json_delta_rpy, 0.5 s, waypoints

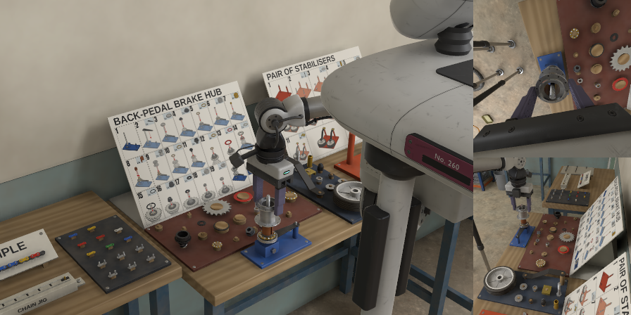R 605 10 138, 0 1 -100, 100 9 0, 62. Camera -442 791 948, 74 -49 -47, -55 -84 1

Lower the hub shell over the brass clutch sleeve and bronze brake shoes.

{"arm": {"position": {"x": 0.0, "y": -1.0, "z": -6.2}, "rotation": {"roll": -0.7, "pitch": -0.1, "yaw": 0.0}, "grip": 0.49}}
